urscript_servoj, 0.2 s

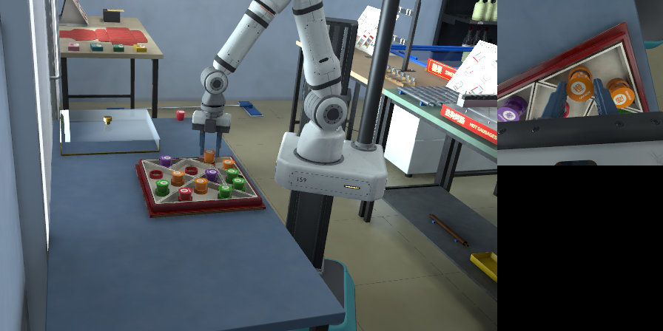R joints 66 14 134 0 32 108, 205 -330 844, 0 0 -100, -11 99 0, 36. Torso joints 415. Base. Camera 1694 -28 1478, -91 -11 -40, -16 98 9
servoj([1.1545, 0.2502, 2.3396, -0.0043, 0.5556, 1.8834])
rq_move(171)
set_torso([0.415])
set_base([0.000, 0.000, 0.0000])

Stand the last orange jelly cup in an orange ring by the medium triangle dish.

servoj([1.1545, 0.2765, 2.3478, -0.0050, 0.5200, 1.8842])
rq_move(184)
set_base([0.000, 0.000, -0.0001])
